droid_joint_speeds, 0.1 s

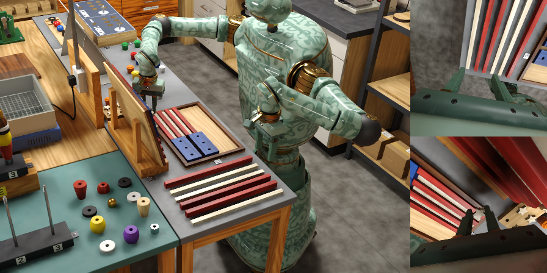R joints 105 30 -92 93 128 -110 44, 533 -127 72, 0 -1 -100, 81 -58 0, 27. L joints 117 85 -83 127 156 -136 96, 360 378 162, -1 0 -100, 1 -100 0, 60. Torso joints 248. Base. Camera 1143 1408 1101, -40 -72 -57, -88 47 3

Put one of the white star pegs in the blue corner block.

[0.04, -0.59, -0.03, -0.23, 0.02, 0.04, 0.34, 1.00, 0.00, 0.00, 0.00, 0.01, 0.00, 0.00, 0.00, 0.46, 0.001, 0.000, 0.000, 0.00]
